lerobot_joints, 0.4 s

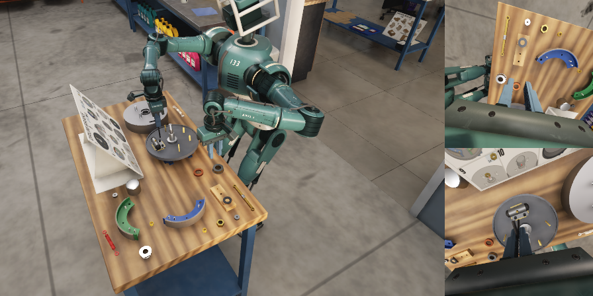R joints 103 2 -95 71 -76 90 -103, 481 51 173, 0 0 -100, -15 -99 0, 4. L joints 124 75 -109 112 104 -99 127, 384 359 207, -1 -1 -100, 100 1 -1, 22. Torso joints 386. Base. Camera 767 1065 947, -38 -64 -67, -87 50 1
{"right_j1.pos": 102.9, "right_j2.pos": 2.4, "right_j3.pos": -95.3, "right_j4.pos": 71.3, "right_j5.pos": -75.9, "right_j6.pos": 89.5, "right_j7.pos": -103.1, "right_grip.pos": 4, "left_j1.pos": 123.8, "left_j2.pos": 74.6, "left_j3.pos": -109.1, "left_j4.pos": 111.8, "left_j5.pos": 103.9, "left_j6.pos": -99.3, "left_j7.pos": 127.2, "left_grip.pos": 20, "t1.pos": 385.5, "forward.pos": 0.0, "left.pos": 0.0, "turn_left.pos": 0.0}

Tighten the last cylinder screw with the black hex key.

{"right_j1.pos": 102.4, "right_j2.pos": 5.6, "right_j3.pos": -94.5, "right_j4.pos": 74.6, "right_j5.pos": -76.9, "right_j6.pos": 90.2, "right_j7.pos": -133.1, "right_grip.pos": 0, "left_j1.pos": 123.8, "left_j2.pos": 74.6, "left_j3.pos": -109.1, "left_j4.pos": 111.8, "left_j5.pos": 103.9, "left_j6.pos": -99.3, "left_j7.pos": 127.2, "left_grip.pos": 20, "t1.pos": 385.9, "forward.pos": -0.2, "left.pos": 0.0, "turn_left.pos": 0.0}
